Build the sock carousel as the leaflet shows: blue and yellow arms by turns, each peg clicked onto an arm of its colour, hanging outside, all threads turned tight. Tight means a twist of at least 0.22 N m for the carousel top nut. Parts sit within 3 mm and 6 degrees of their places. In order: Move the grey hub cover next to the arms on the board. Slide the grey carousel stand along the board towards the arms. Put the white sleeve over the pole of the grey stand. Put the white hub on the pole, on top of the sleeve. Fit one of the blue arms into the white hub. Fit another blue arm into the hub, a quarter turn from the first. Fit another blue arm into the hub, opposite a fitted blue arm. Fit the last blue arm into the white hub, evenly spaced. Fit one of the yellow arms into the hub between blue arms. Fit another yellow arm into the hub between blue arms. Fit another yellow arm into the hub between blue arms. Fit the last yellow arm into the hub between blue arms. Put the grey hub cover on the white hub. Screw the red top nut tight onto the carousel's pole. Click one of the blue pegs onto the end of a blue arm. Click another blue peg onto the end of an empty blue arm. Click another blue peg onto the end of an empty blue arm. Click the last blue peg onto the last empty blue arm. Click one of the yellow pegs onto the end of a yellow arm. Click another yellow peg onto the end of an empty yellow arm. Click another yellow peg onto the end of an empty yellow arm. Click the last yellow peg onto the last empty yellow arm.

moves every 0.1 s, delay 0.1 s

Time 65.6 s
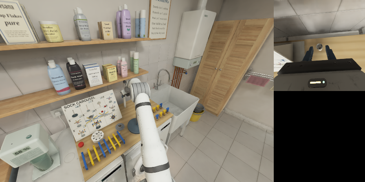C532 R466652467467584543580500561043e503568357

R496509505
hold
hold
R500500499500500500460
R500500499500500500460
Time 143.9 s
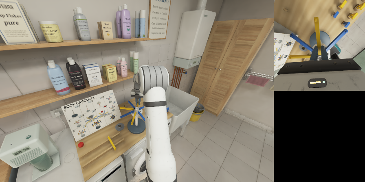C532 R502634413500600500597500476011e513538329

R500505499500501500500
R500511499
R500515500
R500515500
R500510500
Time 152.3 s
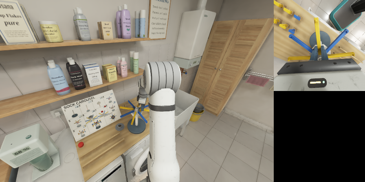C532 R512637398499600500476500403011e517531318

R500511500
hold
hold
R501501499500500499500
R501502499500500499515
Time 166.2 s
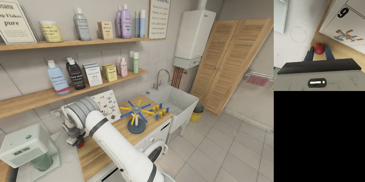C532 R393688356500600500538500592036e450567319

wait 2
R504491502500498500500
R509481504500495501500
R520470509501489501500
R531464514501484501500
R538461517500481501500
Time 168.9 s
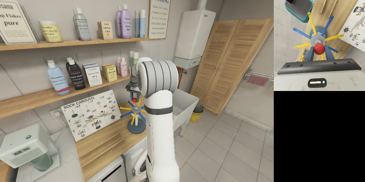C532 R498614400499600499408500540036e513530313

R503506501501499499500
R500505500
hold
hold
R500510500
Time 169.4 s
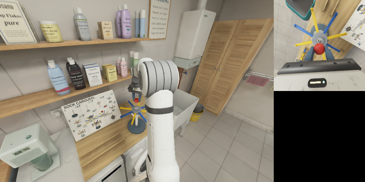C532 R500616400501600500408501538036e514530314

R499521500
R499526500
R499525500
R499519499
R500514499
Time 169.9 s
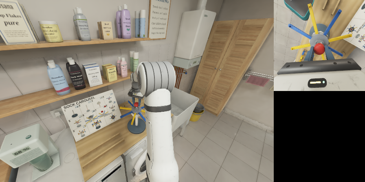C532 R499627401501600500408501538036e513531317

R500511500
R500510500
hold
R500502500
hold
hold
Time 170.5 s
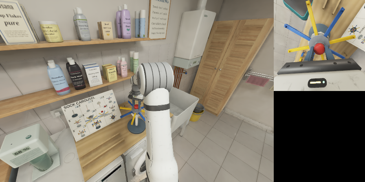C532 R499632401500600500408500538036e513532319

R500502500500521501500
R500502500500543501500
R500502500501552500500
R500502500501553500500
R500501500501552501500
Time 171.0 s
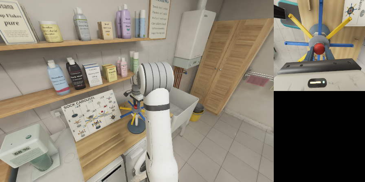C532 R499632401501600500446501584036e513532319

R500501500501552501500
R500501500501553500500
R500501500501553500500
R500501500501552500500
R500501500501552500500
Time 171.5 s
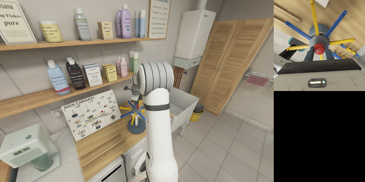C532 R499632401500600499539500592036e513532319

R500501500501553500500
R500501500501553500500
R500501500501553500500
R500501500500553500500
R500501500500552500500
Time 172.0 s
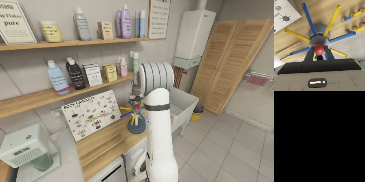C532 R499632401500600500598500518036e513532319

R500501500500552500500
R500501500500553500500
R500500500500553500500
R500500500500552500500
R500500500500552500500
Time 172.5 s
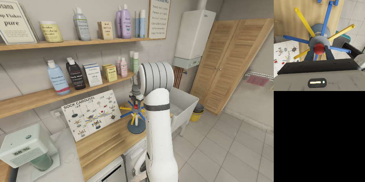C532 R499632401500600500570500429036e513532319

R500500500500552500500
R500500500500552500500
R500500500500552500500
R500500500500552500500
R500500500500552500500
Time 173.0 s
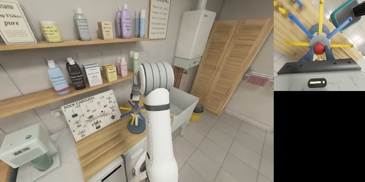C532 R499632401500600500480500402036e513532319

R500500500500552500500
R500500500500552500500
R500500500500548500510
R500500500500530500500
R500500500500511500500
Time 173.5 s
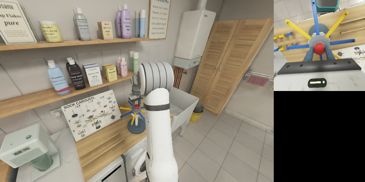C532 R499632401500600500410500456043e513532319

hold
R500500499501496500500
R500500500500477500500
R501499500500456500500
R501499500500447500500
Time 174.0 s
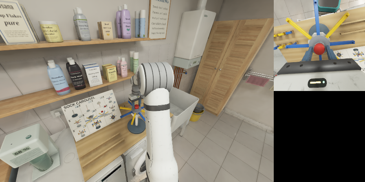C532 R499632401500600500420500440046e513532319

R500500500500445500500
R500500500500445500500
R500500500500445500500
R500499500500445500500
R500499500500445500500
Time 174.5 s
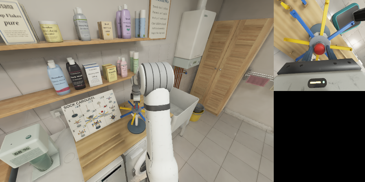C532 R499632401500600500511500401046e513532319

R500500500500445500500
R500500500500446499500
R500500500500446499500
R500500500500445500500
R500500500500445500500
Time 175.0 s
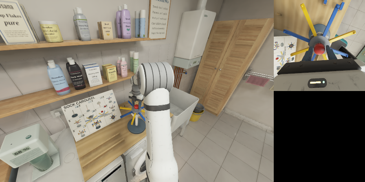C532 R499632401500600500591500458046e513532319

R500500500500445500500
R499499500500445500500
R500499500500445499500
R500500500500445499500
R500500499500446500500
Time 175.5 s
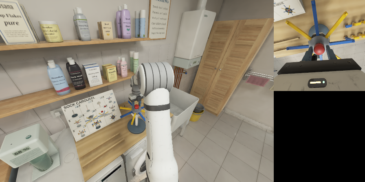C532 R499632401500600500582500557046e513532319

R500500499500446500500
R500500500500445500500
R500500500500445500500
R500500500500445500500
R500499500500445499500
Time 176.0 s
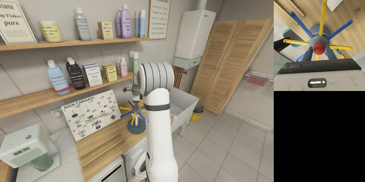C532 R499632401499600500493500600046e513532319

R500499500500445499500
R500500500500445500500
R501500499500446500500
R501500499500446500500
R500500500500449500500
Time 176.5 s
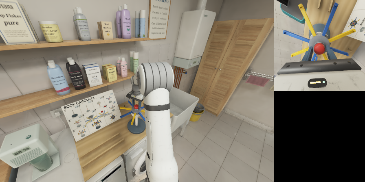C532 R499632400500600500411500545046e513532319

R500500500500468500500
R500500500500489500500
hold
hold
R500499500500500500483
hold
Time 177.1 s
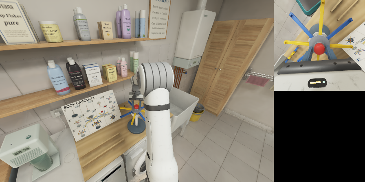C532 R499632401500600500400500508046e513532319

hold
R500500500
hold
hold
R500500500500512501500
R500500500500534501490
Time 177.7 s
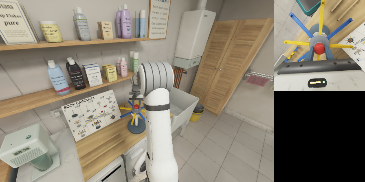C532 R499632401500600500400500508036e513532319

R500500500500550500500
R500500500500554500500
R500500500500555501500
R500500500501555500500
R500500500501555500500
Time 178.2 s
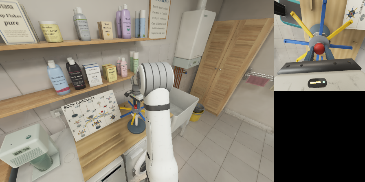C532 R499632401500600500440500580036e513532319

R500500500501555501500
R500500500501555500500
R500500500501555500500
R500500500501555500500
R500500500501555500500
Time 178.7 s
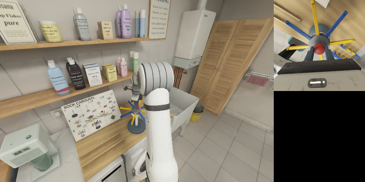C532 R499632401500600500539500592036e513532319

R500500500501555500500
R500500500501554500500
R500500500500554500500
R500500500500555500500
R500500500500555500500
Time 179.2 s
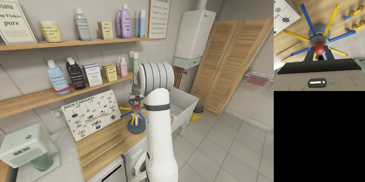C532 R499632401500600500599500515036e513532319

R500500500500555500500
R500500500500555500500
R500500500500555500500
R500500500500555500500
R500500500500555500500
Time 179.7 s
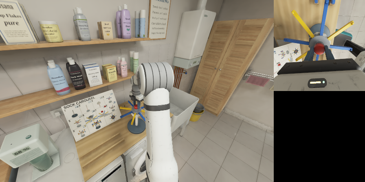C532 R499632401500600500563500422036e513532319

R500500500500555500500
R500500500500555500500
R500500500500555500500
R500500500500555500500
R500500500500555500500
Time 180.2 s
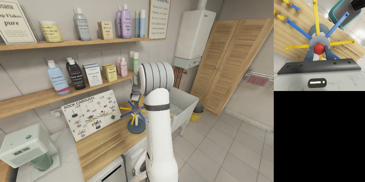C532 R499632401500600500465500406036e513532319

R500500500500555500500
R500500500500542500510
R500500500500520500500
hold
R500500500500501500500
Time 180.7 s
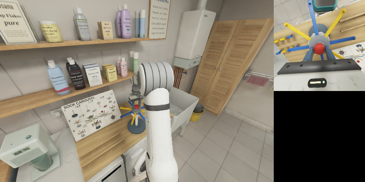C532 R499632401500600500409500459045e513532319

R500500500500488500500
R500500500500465500500
R500500500500450500500
R500500500500446500500
R500500500500445500500
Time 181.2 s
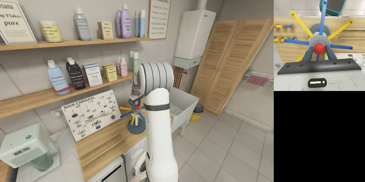C532 R499632401500600500434500425046e513533319

R500500500500445500500
R500500500500445500500
R500499500500445500500
R500499499500445500500
R500500499500446500500
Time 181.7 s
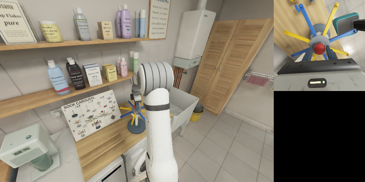C532 R499632401500600500531500405046e513532319

R500500500500446500500
R500500500500445500500
R500500500500445499500
R500499500500445499500
R500499500500445500500
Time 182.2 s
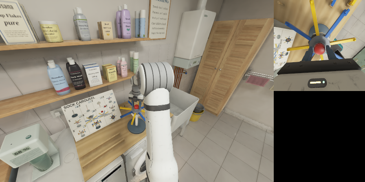C532 R499632401500600500598500478046e513532319

R500500500500445500500
R501500500500445500500
R500500500500446499500
R500500500500446499500
R500500499500445500500
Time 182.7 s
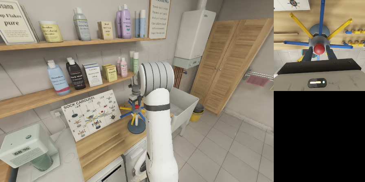C532 R499632401500600501569500573046e513532319

R500500499500445500500
R500499500500445500500
R500499500500445500500
R500500500500445500500
R501500500500445499500
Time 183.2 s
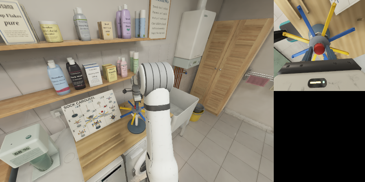C532 R499632401499600500472500596046e513532319

R500500500500446499500
R500500500500446500500
R500500500500445500500
R500500500500457500500
R500500500500479500500
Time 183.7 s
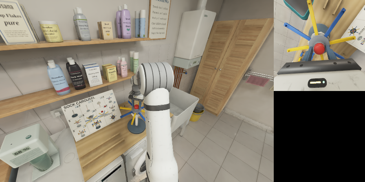C532 R499632401500600500403500526046e513532319

hold
hold
hold
R500499500500501500483
hold
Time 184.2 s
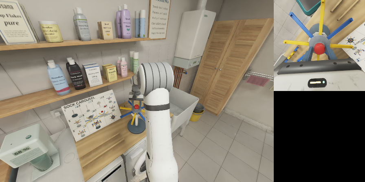C532 R499632401500600500400500508046e513532319

hold
R500500499
hold
hold
R500500499500512500500
R500500499500534500490
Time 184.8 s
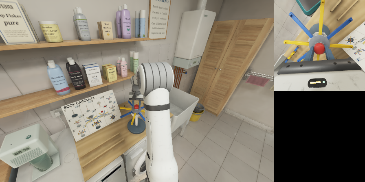C532 R499632401500600500400500508037e513532319

R500500499500550500500
R500500499500554500500
R500500500500555500500
R500500500500555500500
R500500500500555500500
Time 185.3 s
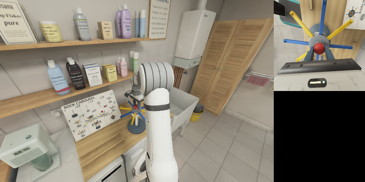C532 R499632401500600500440500580037e513532319

R500500500500555500500
R499500500500555500500
R499500500501555500500
R500500500501555500500
R500500500501555500500
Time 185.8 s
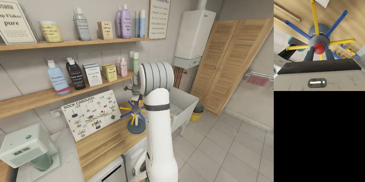C532 R499632401500600500539500592037e513532319

R500500500501555500500
R500500500501554500500
R500500501501554500500
R500500501500555500500
R500500501500555500500
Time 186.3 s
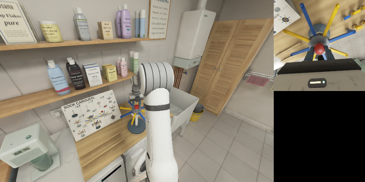C532 R499632401500600500599500515037e513532319

R500500500500555500500
R500500500500555500500
R500500500500555500500
R501500500500555500500
R501500500500555500500
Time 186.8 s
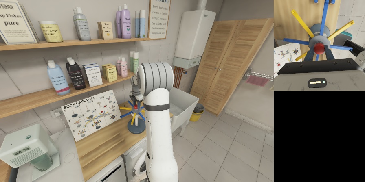C532 R499632401500600500563500422037e513532319

R501500500500555500500
R501500500500555500500
R501500500500555500500
R501500500500555500500
R501500500500555500500
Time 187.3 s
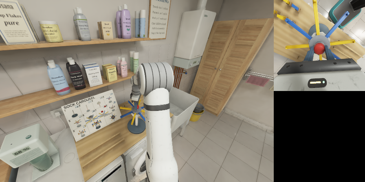C532 R499632401500600499465499406037e513533319

R500500500500555500500
R500500500500542500510
R500500499500520500509
hold
R500500500
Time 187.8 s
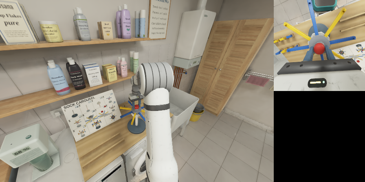C532 R499632401500600500409499460044e513533319

R500500500500488500500
R500500500500466500500
R500500500500450500500
R500500500500445500500
R500500500500445500500
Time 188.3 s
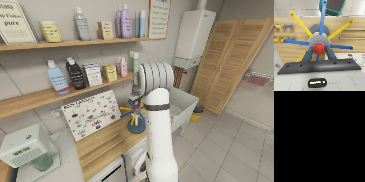C532 R499632401500600499434499425046e513533319

R500499500500446500500
R500499500500446500500
R501500500500445500500
R501500500500445500500
R500500500500445500500
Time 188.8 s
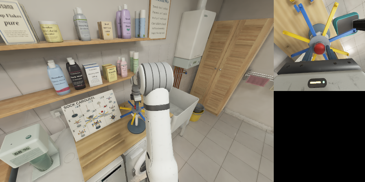C532 R499632401500600500531500405046e513533319

R500500500500445500500
R500500499500445500500
R500500500500445500500
R500499500500445500500
R500499500500446500500
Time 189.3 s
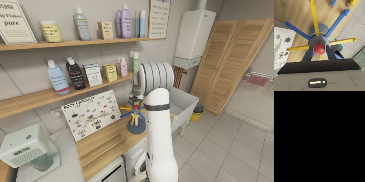C532 R499632401500600500598500478046e513532319

R500500500500446500500
R500500500500445500500
R500500500500445500500
R500500500500445500500
R500500500500445500500
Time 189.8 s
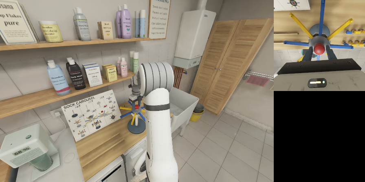C532 R499632401500600500569500573046e513532319

R500500500501445500500
R500500499501445500500
R500499499500446499500
R500499500500446499500
R500500500500445500500
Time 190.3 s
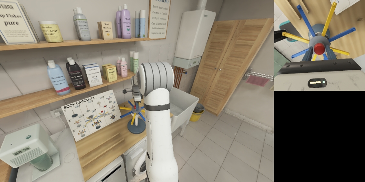C532 R499632401500600500473500596046e513532319

R500500500500445500500
R501500500500445500500
R500500500500445500500
R500500500500458500500
R500499500500480500500
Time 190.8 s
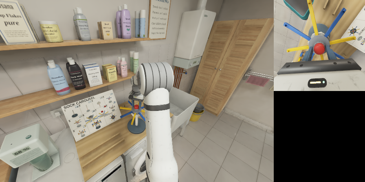C532 R499632401500600500403500525046e513533319

R500499500500495500500
R500500500
hold
R500500499500500500483
hold
hold
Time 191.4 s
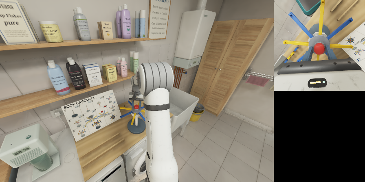C532 R499632401500600500400500508043e513533319

hold
R500500500500513500500
R500500500500535500500
R500500500500549500500
R500500500500554500500
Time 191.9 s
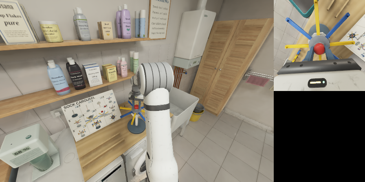C532 R499632401500600500405500531037e513533319

R500500500500555500500
R500500500500555500500
R500500500500555500500
R500500500500555500500
R500500500501555500500
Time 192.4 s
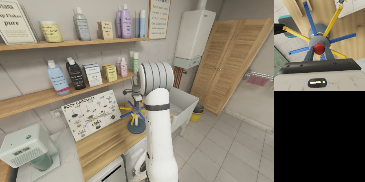C532 R499632401500600500478500597037e513533319

R501500500501555500500
R501500500500555500500
R501500500501555500500
R501500500501554500500
R500500500500554500500
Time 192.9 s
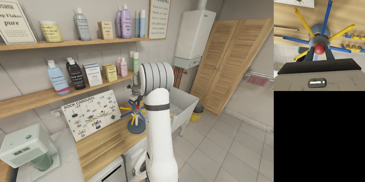C532 R499632401500600500573500569037e513532319

R500500500500555500500
R500500500500555500500
R500500500500555500500
R500500500500555500500
R500500500500555500500
